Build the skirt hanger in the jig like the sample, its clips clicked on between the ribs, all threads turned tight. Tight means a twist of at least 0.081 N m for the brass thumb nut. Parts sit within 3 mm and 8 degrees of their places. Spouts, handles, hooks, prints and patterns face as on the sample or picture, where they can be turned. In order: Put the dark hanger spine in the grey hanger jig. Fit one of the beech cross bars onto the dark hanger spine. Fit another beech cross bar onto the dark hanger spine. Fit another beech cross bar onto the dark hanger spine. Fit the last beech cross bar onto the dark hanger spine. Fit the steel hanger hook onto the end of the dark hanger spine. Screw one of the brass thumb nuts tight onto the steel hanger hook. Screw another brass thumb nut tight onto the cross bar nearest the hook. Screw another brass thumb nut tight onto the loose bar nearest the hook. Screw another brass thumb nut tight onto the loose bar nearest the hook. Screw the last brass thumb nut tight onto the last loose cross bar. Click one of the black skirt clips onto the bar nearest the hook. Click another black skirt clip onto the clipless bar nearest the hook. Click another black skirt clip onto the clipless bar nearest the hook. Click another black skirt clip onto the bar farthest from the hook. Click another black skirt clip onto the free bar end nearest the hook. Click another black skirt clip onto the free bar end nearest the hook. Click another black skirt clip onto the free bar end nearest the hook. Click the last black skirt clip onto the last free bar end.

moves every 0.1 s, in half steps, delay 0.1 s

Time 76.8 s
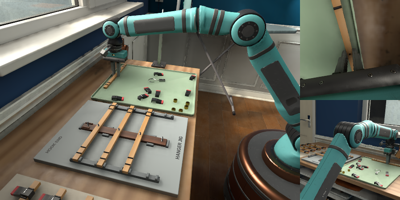C533 R463613482500600500403500524014

R515420468
R530422435
R541440406
R550462385
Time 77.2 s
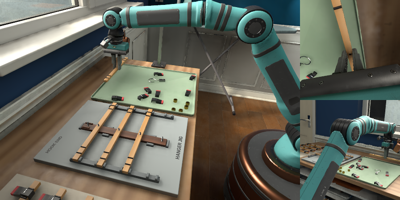C533 R466602475500600500403500524014

R553478378
R554488376
R554494376
R555496378
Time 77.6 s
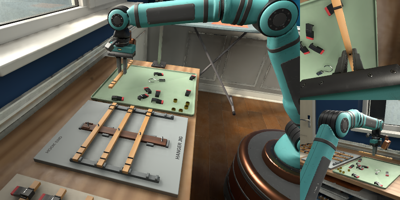C533 R475598453500600500403500524014

R555498378
R554498376500502500500
R554498376
R556496377
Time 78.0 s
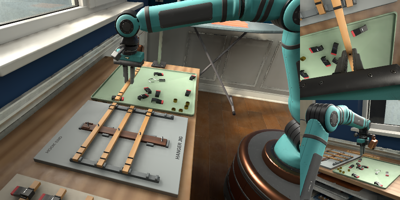C533 R485598431500600500403500524014

R556496379
R556496379
R553498377
R553498377
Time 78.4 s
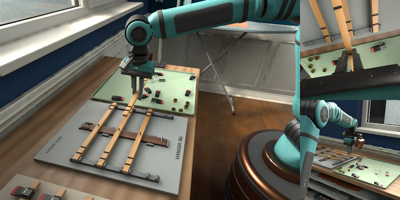C533 R495598406500600501403499525014

R554498379
R554496379
R556496379
R554498379
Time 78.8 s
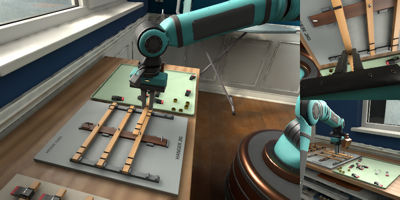C533 R504598386500600501403499525014

R552504386
R545510402
R536518423
R523522451
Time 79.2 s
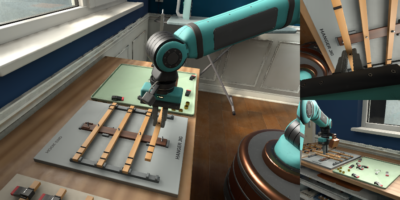C533 R513600365500600501403499525014

R513522476
R506514492
hold
hold
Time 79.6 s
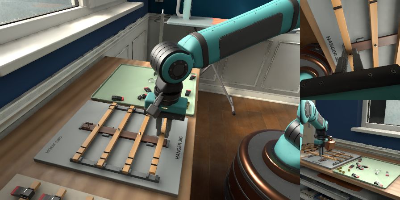C533 R514604362500600500403500525014

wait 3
R501498504
R501498506
hold
hold
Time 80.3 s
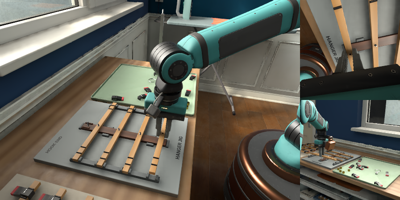C533 R514604362500600500403500525014

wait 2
R502500501
R502504501
R502508501
R502508501
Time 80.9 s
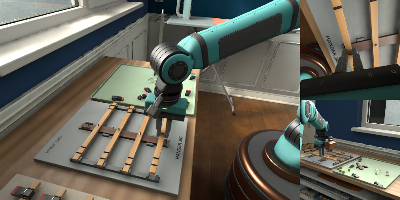C533 R514605362500600500403500525014

R502508501
R502508501
R502508501
R502508501
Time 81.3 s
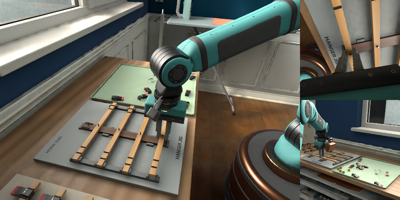C533 R514607362500600500403500525014

R502508501
R502510501
R500508502
R500508502
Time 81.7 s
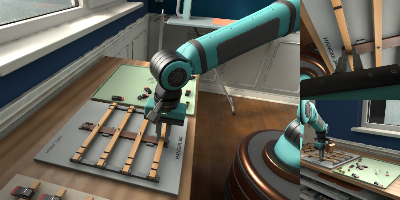C533 R514609362500600500403500525014

hold
R502500501
hold
hold
R502498501500500500510
